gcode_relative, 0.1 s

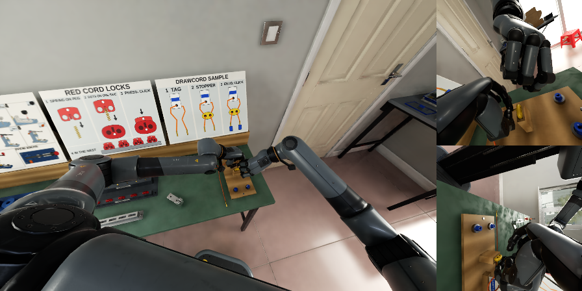R 506 1 894, 35 57 -74, -85 53 0, 5, tips 17 31 108, 25 62 109, 6 43 74, -13 40 66. L 537 33 852, 4 -20 -98, -71 69 -17, 0, tips 17 -38 107, 24 -51 109, 6 -44 64, -13 -42 57. Base. Head 15 49. Camera 126 20 1454, 64 17 -75, 26 -97 0

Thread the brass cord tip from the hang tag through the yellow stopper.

T1 G91 G1 X0.0 Y0.0 Z0.0 A0.0 B0.0 C0.0 S5.3
T2 G91 G1 X-1.1 Y-1.5 Z-0.1
